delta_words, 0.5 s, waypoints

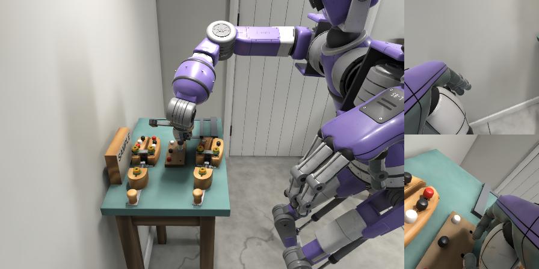R -70 535 795, 0 100 5, 0 -5 100, 13, tips 18 27 106, 17 67 108, 6 43 74, -10 40 66. L 172 241 266, 0 100 0, 99 0 17, 96, tips 15 12 123, 21 -106 124, 4 -106 125, -13 -107 122. Base. Camera 573, 0 52 85, 100 0 0

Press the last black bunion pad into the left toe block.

R left 35 down 8 away 4 tipaway 1 ccw 29 open 1t500500500i500500500m500500500r500500500 L right 0 B500500500
